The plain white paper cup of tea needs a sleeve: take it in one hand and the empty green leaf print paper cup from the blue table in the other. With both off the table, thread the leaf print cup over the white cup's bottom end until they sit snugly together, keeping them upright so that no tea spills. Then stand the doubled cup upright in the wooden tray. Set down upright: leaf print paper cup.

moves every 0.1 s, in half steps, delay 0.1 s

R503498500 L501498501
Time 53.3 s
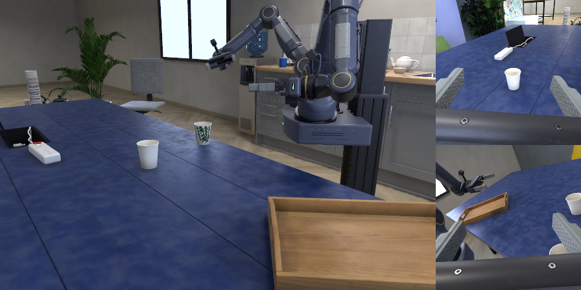C517 R503522642498507400405532504110e566470708 L526532498408507539539516590110e589461516

R501506499501502501500 L492502506500500497500
R501516496503504503500 L477508514500498492500
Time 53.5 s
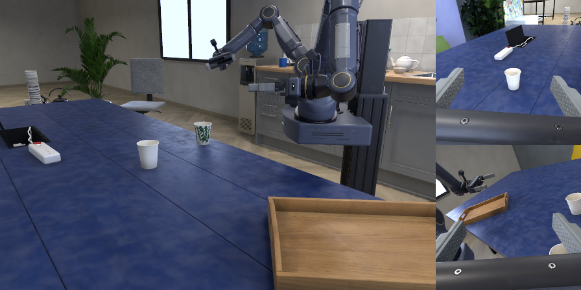C517 R503522642498507400405532505110e566470708 L526532498408507539539516590110e589461516

R498534490507506504500 L453516525496494483500
R495550485512510505500 L430522536496492475500
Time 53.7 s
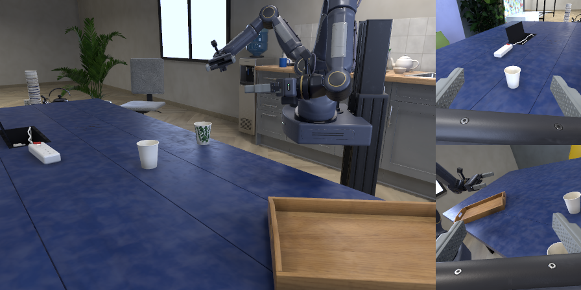C517 R503525642496508400405530507110e566470708 L522533500408511538539515591110e588461516

R495560482513512506500 L413528546494492468500
R495562482513514506500 L412530547494490468500
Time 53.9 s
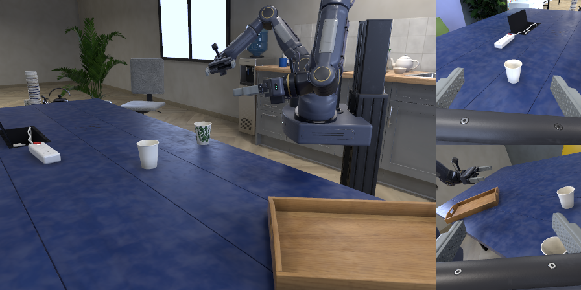C517 R502531640491513401405528512110e565471708 L513536504409521535538512592110e587458520

R493562481514514505500 L412530547494490468500
R493562478514514505500 L410530546493490466500
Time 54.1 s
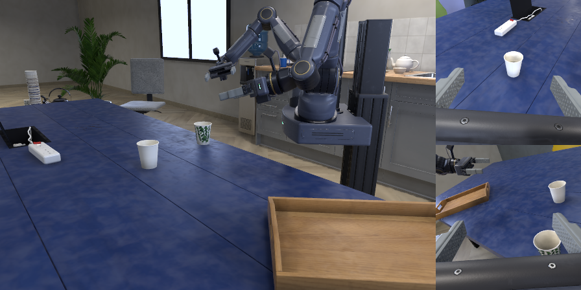C517 R501538638486517402405525518110e563472708 L504539509411532531536510593110e586456523

R493562478515512508500 L410530546494490465500
R492562479515512508500 L410530548494490465500
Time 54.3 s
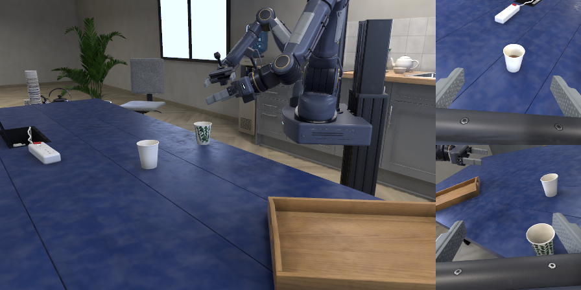C517 R500544635481522404405522524110e561473708 L494543514415544528534507594110e584456525

R491558481514514505500 L417528544494490468500
R492554479513512504500 L420526541494490471500
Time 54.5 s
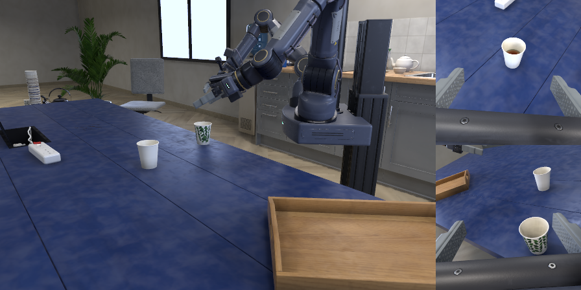C517 R499551633476526406406518529110e559475708 L484546519420555524532505595110e582456524

R492548479512510505500 L427524536494492473500
R492544482510510507500 L434522535495492476500
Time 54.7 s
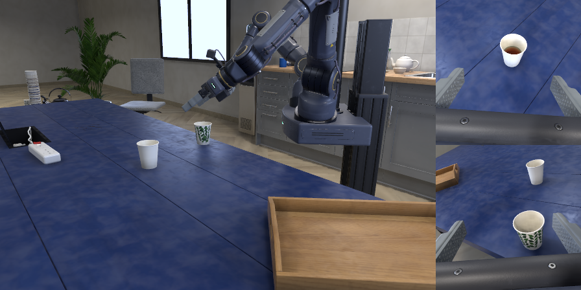C517 R498557631472530409407516533110e557477707 L476549523426563521529503596110e577458522

R493542483510510504500 L438522533496492478500
R491540483510510504500 L441524533496492478500
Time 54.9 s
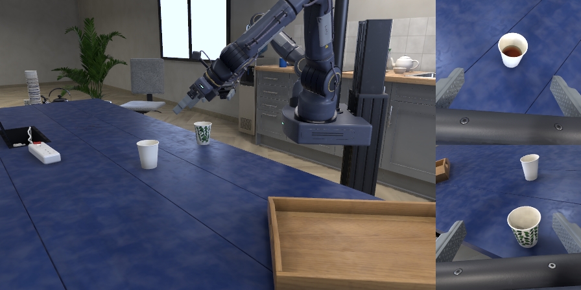C517 R497562628468533411408512537110e555479708 L469552526431570518527502596110e570460523

R488542478512510505500 L435530533496492475500
R486546477512512505500 L430536536496492472500e399524565
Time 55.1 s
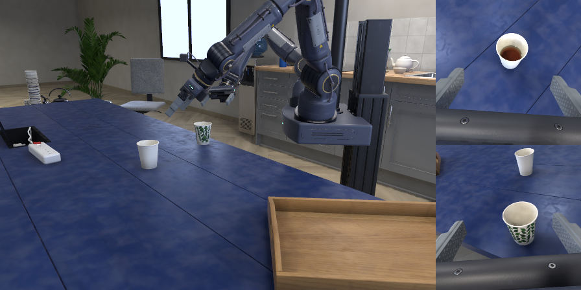C517 R495566626464535414409509541110e552482708 L462555529437576515525501597110e562460527

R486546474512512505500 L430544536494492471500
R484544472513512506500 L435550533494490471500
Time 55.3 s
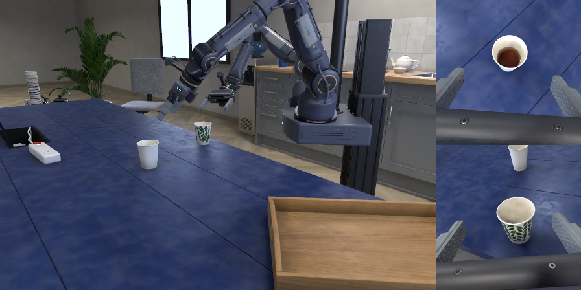C517 R493571624460538417411506545110e549485708 L454559533445582513523500597110e551463534

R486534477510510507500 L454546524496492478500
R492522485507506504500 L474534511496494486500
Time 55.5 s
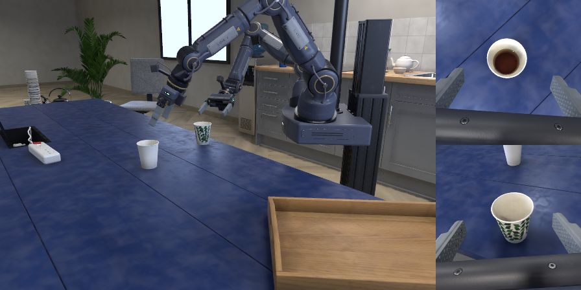C517 R492576621456541420413502549110e546489707 L447565536454588509519500598110e541467541

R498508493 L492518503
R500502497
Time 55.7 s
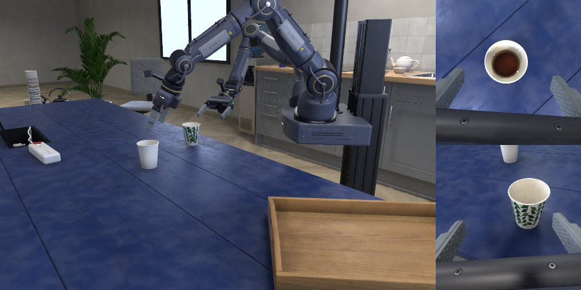C517 R491578619454542422414500551110e544491706 L445568537457590508518500598110e535471545

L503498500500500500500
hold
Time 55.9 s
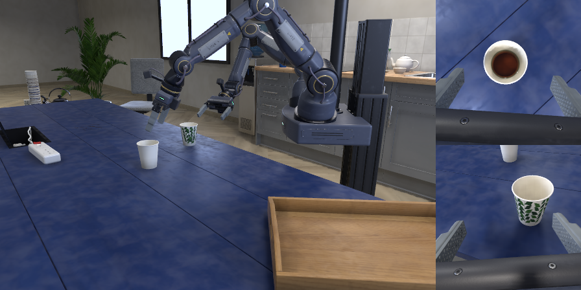C517 R491578619454542422414500551110e544491706 L445568537457590507518500598110e534472545

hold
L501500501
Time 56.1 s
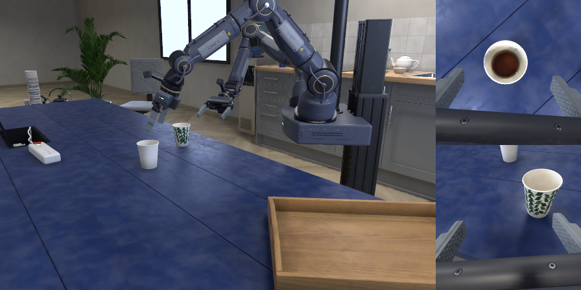C517 R490578619454542422414500551110e544491706 L445568537457590507518500598110e534472546

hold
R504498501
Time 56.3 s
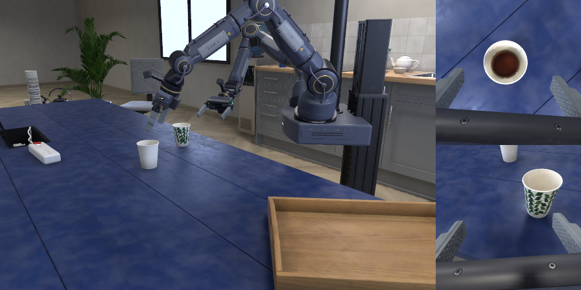C517 R490578619454542422414500551110e544491706 L445568537457590507518500598110e534472546

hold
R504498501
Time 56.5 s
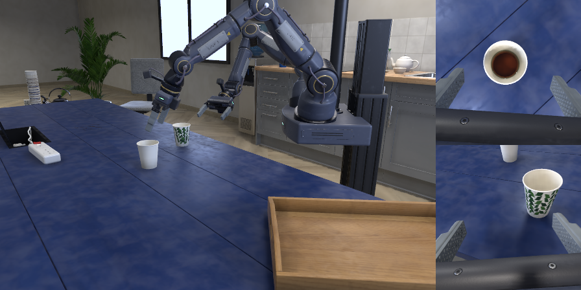C517 R491578619454542422414500551110e544491706 L445569537457590507518500598110e534472546

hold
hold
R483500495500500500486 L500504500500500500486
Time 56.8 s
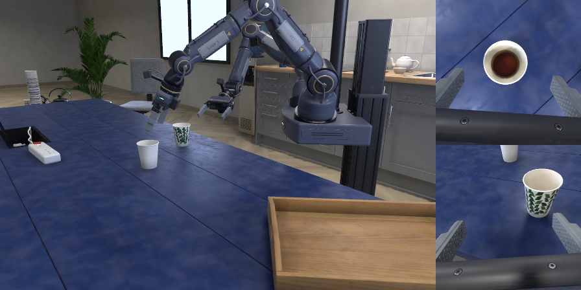C517 R491578619454542422414500551110e544491706 L445569537457590507518500598110e534472546

R461502489 L494512500
R438504482 L489522501
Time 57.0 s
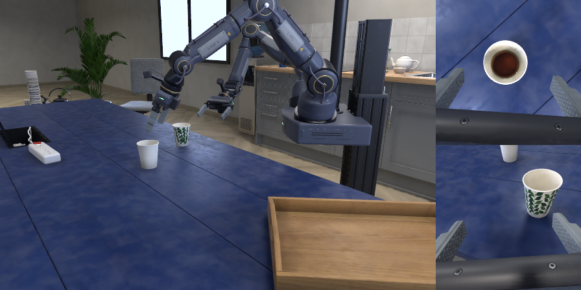C517 R490578619454542422414500551110e543491705 L445569537457590507518500598110e534472546

R425506478 L486526501
R418510472 L486530501
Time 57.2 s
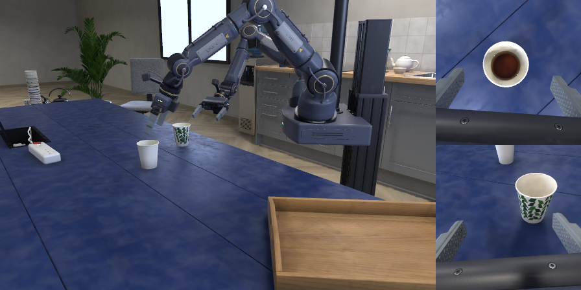C517 R483579617454542422414500551107e541494703 L444571537458590507518500598110e532474545

R422516470 L489530501
R433528461 L489530501
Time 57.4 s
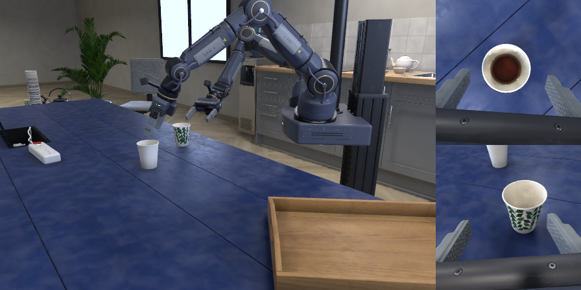C517 R474580614454542422414500550096e537497699 L442575537458590508518500598096e530476545

R448540453 L487528502
R462546452 L487526502
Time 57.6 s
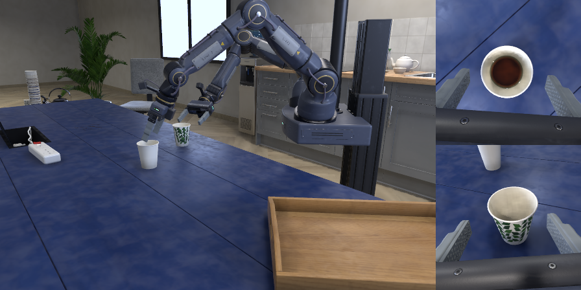C517 R467583610454542422414500550096e532501694 L440578537458590508518500598096e528479545

R472546456 L489522503
R483534468 L494514503
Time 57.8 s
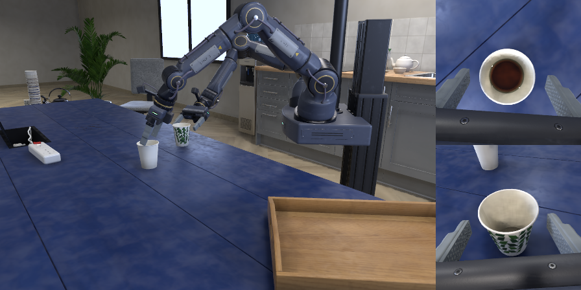C517 R462588605455542422414500550096e529507689 L439581537458590508518500598096e526481545

R491520481 L497508503
R497508492 L500502500
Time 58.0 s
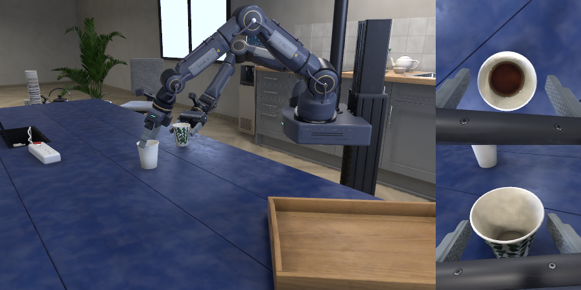C517 R460592601454542422414500550096e526511685 L438583537458590508518500598096e525483545

L501500501
hold
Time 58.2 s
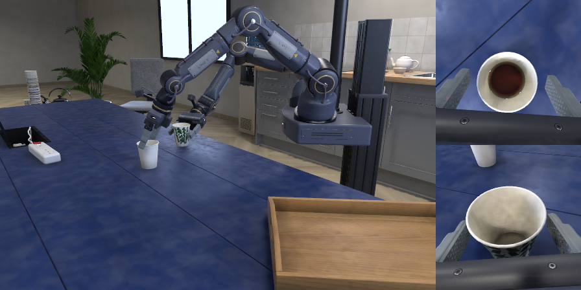C517 R459593600454542422414500551096e526513684 L437584537458590508518500598096e524483545

hold
hold
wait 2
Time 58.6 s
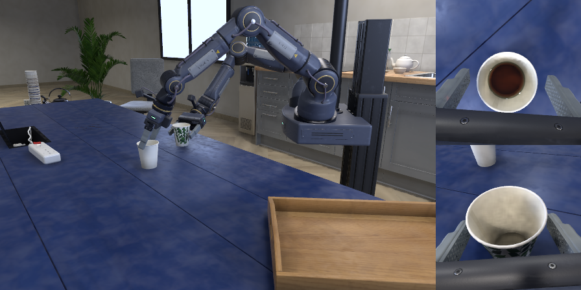C517 R459593600454542422414500551096e526513684 L437584537458590508518500598096e524484545

L504496501
hold
hold
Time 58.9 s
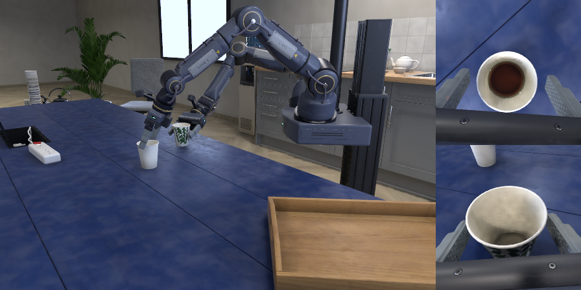C517 R459593600454542422414500551096e526513685 L438584537458590508518500598096e524483545

hold
R501498501500500500461 L501496501500500500468
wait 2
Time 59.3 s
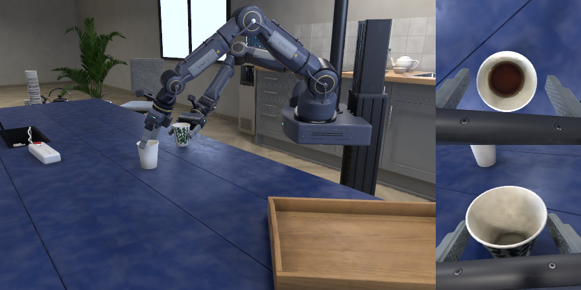C517 R459593600454542422414500551096e526513684 L438584537458590508518500598096e524483545

hold
hold
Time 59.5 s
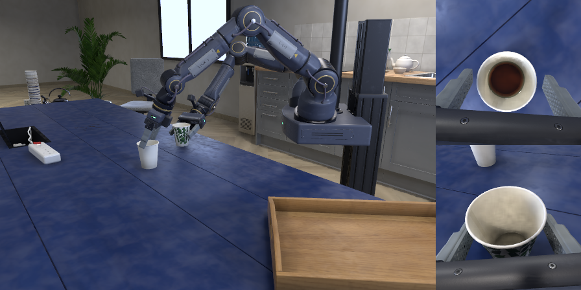C517 R459593600454542422414500551077e526513684 L438583537458590508518500598082e524483545

hold
hold
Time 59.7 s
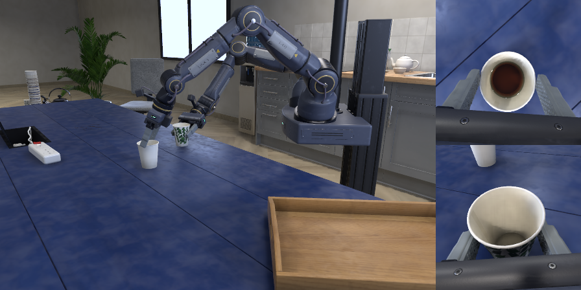C517 R459593600454542422414500551063e526513684 L438583537458590507518500598070e524483546

hold
hold
